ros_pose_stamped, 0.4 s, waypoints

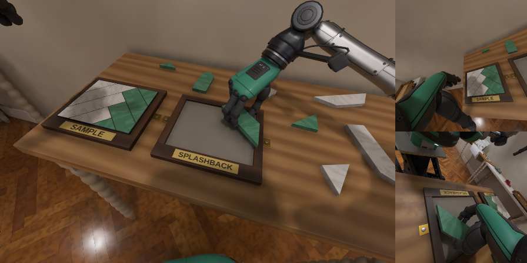R 465 -184 45, 0 0 -100, -34 94 0, 43, tips 15 18 124, 24 76 125, 6 76 125, -10 43 56, -22 42 51. L 447 215 259, 0 0 -100, -100 0 0, 96, tips 15 12 123, 21 -106 124, 4 -106 125, -13 -107 122, -28 -104 102. Base. Head -9 37. Camera 180 -13 347, 63 -12 -77, -15 -99 3
right_pose: {position: {x: 0.4647, y: -0.1844, z: 0.0451}, orientation: {x: -0.175, y: 0.985, z: -0.001, w: 0.002}}
right_gripper: {position: 0.0434}
right_thumb: {thumb_x: 0.0155, thumb_y: 0.0176, thumb_z: 0.1241}
right_index: {index_x: 0.0241, index_y: 0.0760, index_z: 0.1254}
right_middle: {middle_x: 0.0063, middle_y: 0.0761, middle_z: 0.1252}
right_ring: {ring_x: -0.0102, ring_y: 0.0426, ring_z: 0.0559}
right_little: {little_x: -0.0220, little_y: 0.0419, little_z: 0.0511}
left_pose: {position: {x: 0.4467, y: 0.2146, z: 0.2590}, orientation: {x: 0.707, y: -0.707, z: 0.000, w: 0.000}}
left_gripper: {position: 0.0960}
left_thumb: {thumb_x: 0.0151, thumb_y: 0.0120, thumb_z: 0.1231}
left_index: {index_x: 0.0211, index_y: -0.1057, index_z: 0.1242}
left_middle: {middle_x: 0.0040, middle_y: -0.1062, middle_z: 0.1253}
left_ring: {ring_x: -0.0125, ring_y: -0.1069, ring_z: 0.1215}
left_little: {little_x: -0.0281, little_y: -0.1044, little_z: 0.1022}
base: {forward: 0.0000, left: 0.0000, turn_left: 0.000}
head: {pan: -0.153, tilt: 0.653}

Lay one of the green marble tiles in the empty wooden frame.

right_pose: {position: {x: 0.4631, y: -0.1848, z: 0.0381}, orientation: {x: -0.178, y: 0.984, z: 0.000, w: -0.001}}
right_gripper: {position: 0.0293}
right_thumb: {thumb_x: 0.0162, thumb_y: 0.0335, thumb_z: 0.1212}
right_index: {index_x: 0.0234, index_y: 0.0674, index_z: 0.1242}
right_middle: {middle_x: 0.0060, middle_y: 0.0673, middle_z: 0.1231}
right_ring: {ring_x: -0.0097, ring_y: 0.0413, ring_z: 0.0569}
right_little: {little_x: -0.0213, little_y: 0.0410, little_z: 0.0511}
left_pose: {position: {x: 0.4467, y: 0.2147, z: 0.2593}, orientation: {x: 0.707, y: -0.707, z: 0.000, w: 0.000}}
base: {forward: 0.0001, left: 0.0004, turn_left: 0.000}
